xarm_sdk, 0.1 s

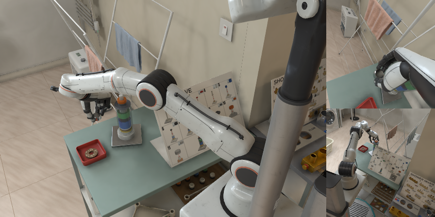R 836 97 113, 1 1 -100, 44 -90 0, 32, tips 21 40 176, 34 95 178, 9 93 178, -14 61 79, -31 60 72. Base. Camera -233 575 1035, 60 -50 -62, -65 -76 -3
arm.set_servo_cartesian([835.7, 97.3, 112.6, -179.8, -1.0, 25.8])
arm.set_gripper_position(202)
arm.move_thumb(21.4, 40.3, 175.8)
arm.move_index(34.1, 94.7, 177.8)
arm.move_middle(8.5, 93.3, 177.5)
arm.move_ring(-14.1, 61.0, 79.1)
arm.move_little(-31.2, 59.7, 71.8)
base.move(0.0, 0.0, 0.0)

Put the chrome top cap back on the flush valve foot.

arm.set_servo_cartesian([830.1, 92.4, 167.4, -179.7, -0.5, 25.8])
arm.set_gripper_position(112)
arm.move_thumb(24.4, 71.9, 165.0)
arm.move_index(31.4, 78.7, 173.4)
arm.move_middle(8.3, 77.8, 171.5)
arm.move_ring(-14.6, 60.7, 79.2)
arm.move_little(-30.5, 59.3, 72.3)
